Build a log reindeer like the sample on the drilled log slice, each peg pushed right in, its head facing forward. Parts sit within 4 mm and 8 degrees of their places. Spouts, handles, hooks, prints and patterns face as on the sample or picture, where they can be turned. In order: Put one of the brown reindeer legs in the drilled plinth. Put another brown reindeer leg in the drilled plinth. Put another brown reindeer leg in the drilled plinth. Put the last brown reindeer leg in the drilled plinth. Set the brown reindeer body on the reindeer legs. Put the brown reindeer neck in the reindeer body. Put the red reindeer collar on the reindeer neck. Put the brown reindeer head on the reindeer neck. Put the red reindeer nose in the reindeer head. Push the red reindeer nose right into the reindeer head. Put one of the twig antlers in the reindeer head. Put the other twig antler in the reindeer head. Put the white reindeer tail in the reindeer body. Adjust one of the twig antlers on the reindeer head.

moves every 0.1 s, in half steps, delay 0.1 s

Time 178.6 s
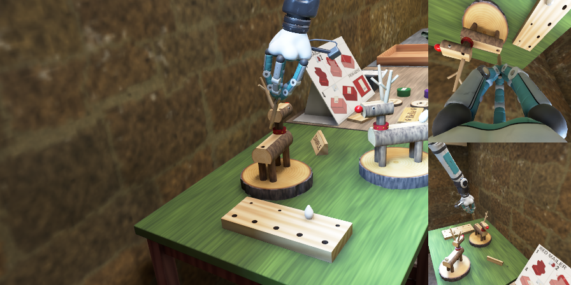C522 R528566490474596511406478472001t500493647i508499648m505508647r494508647l492498647e606428464

R515470542495536491500
R514472541495536491500
R514474541495536491500
R513474543495536491500
R513478543496536492500
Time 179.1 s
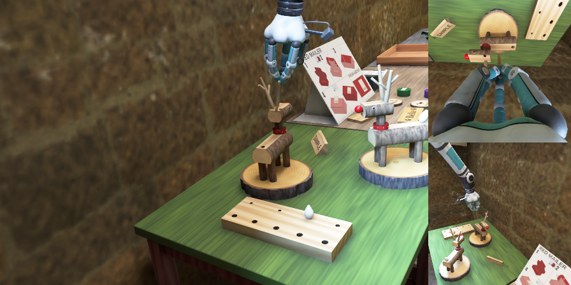C522 R531560500485598512401485503001t500493647i508499648m505508647r494508647l492498647e608428466

R510486540496532492500
R509494535498528493500t500525482i461509464r525472467l533515467
R505500524498520496500
R502504514500510497500
R502504507498504499500
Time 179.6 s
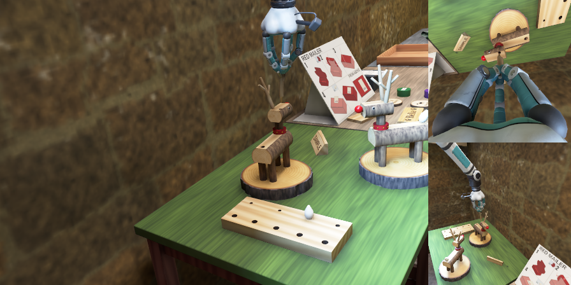C522 R532558509495599511404492528001t500493647i508499648m506508647r495508647l492499647e606429469

R502500504500502500500
R502498501
hold
hold
hold
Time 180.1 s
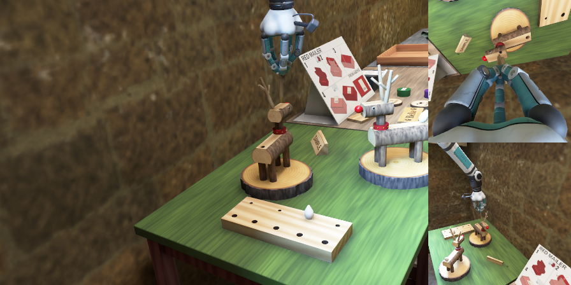C522 R532559509495599511405492529001t500493647i508499648m506508647r495508647l492499647e605430470

hold
R502508501496498502500
R499518504492498501500
R498522506493498500500
R499520504
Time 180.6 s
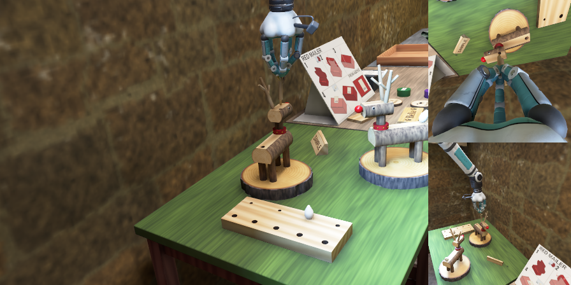C522 R531561510494600508404492528001t500493647i508499648m506508647r495508647l492499647e603431472

R500518503
R502518501
R504520501
R504520501
hold
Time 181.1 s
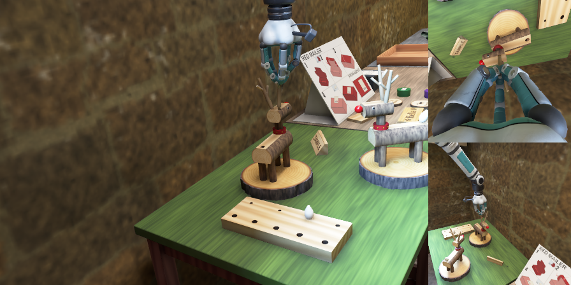C522 R531566510494600507404492528001t500493647i508498649m506507647r495508647l492499647e600433473

Ri459509463m479472471r524472468l533513468
R504508501
hold
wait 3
R507506500500498503500
R513506500504498508500
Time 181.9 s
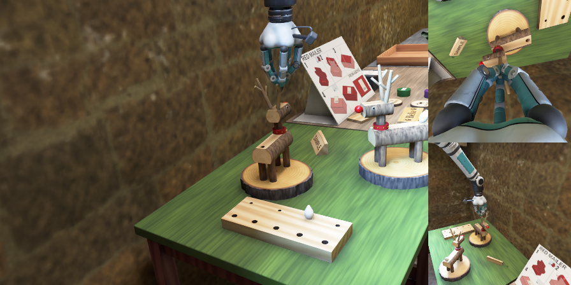C522 R531566510494600507404492527001t500493647i508498649m506507647r496508647l492498647e601433473

R520506497506496515500t500524483i459509462
R524504495508496519500
R521502496508496516500
R515500497504496511500t500519488i467508474m483478480r519477478l526511477
R508498499502498507500t500507497i487503493m494492495r507492494l510504494
